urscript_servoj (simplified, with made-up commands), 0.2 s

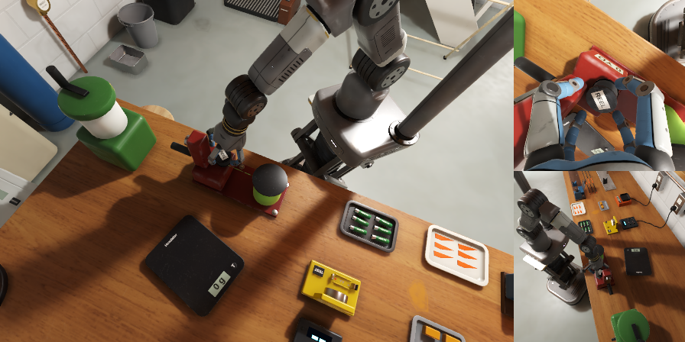R joints -6 30 102 -11 33 -105, 470 24 113, 26 -8 -96, -47 86 -20, 63, tips 0 -38 123, 37 0 123, 0 38 123, -38 0 123. Torso joints 302. Camera 538 362 721, -20 -38 -90, -93 37 5
servoj([-0.1039, 0.5321, 1.7785, -0.1925, 0.5809, -1.8402])
rq_move(128)
set_thumb([0.000, -0.038, 0.123])
set_index([0.037, 0.000, 0.123])
set_middle([0.000, 0.038, 0.123])
set_ring([-0.038, 0.000, 0.123])
set_torso([0.302])

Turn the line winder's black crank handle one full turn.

servoj([-0.0755, 0.4617, 1.8282, -0.0933, 0.5650, -1.9277])
rq_move(130)
